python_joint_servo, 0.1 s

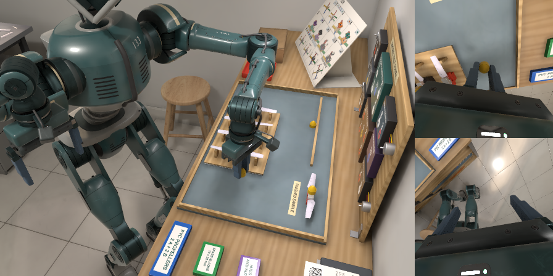R joints 131 78 -96 131 -60 109 -125, 281 -302 1059, 0 0 -100, 4 -100 0, 110. L joints 86 28 -90 93 86 -89 65, 477 93 869, 1 0 -100, 0 -100 0, 22. Torso joints 330. Base. Camera 910 -468 1589, -54 54 -65, 73 69 -3
right.servo_j([2.286, 1.361, -1.678, 2.279, -1.054, 1.910, -2.182])
right.gripper.move(0.110)
left.servo_j([1.501, 0.488, -1.564, 1.628, 1.500, -1.549, 1.139])
left.gripper.move(0.022)
torso.move(0.330)
base.move(0.000, 0.000, 0.000)

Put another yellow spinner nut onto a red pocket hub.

left.servo_j([1.507, 0.582, -1.551, 1.756, 1.513, -1.577, 1.634])
left.gripper.move(0.000)
